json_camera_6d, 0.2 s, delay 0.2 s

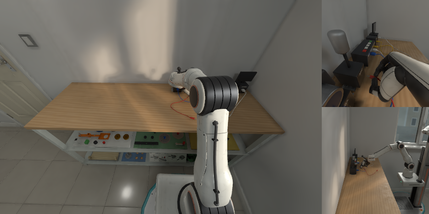R 249 -121 928, 7 23 97, 99 9 -9, 0, tips 26 53 154, 27 78 156, 10 64 89, -15 61 79, -31 59 72. Base. Camera 614, 0 -71 -71
{"arm": {"position": [0.249, -0.121, 0.928], "rotation": [0.106, -0.969, 0.221, 0.992, 0.088, -0.092], "gripper": 0.000, "thumb": [0.026, 0.053, 0.154], "index": [0.027, 0.078, 0.156], "middle": [0.010, 0.064, 0.089], "ring": [-0.015, 0.061, 0.079], "little": [-0.031, 0.059, 0.072]}, "base": [0.000, 0.000, 0.000]}

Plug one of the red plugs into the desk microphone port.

{"arm": {"position": [0.250, -0.130, 0.941], "rotation": [0.070, -0.974, 0.216, 0.996, 0.058, -0.061], "gripper": 0.000, "thumb": [0.027, 0.061, 0.151], "index": [0.028, 0.071, 0.153], "middle": [0.010, 0.063, 0.089], "ring": [-0.014, 0.061, 0.080], "little": [-0.030, 0.059, 0.073]}, "base": [0.000, 0.000, 0.000]}
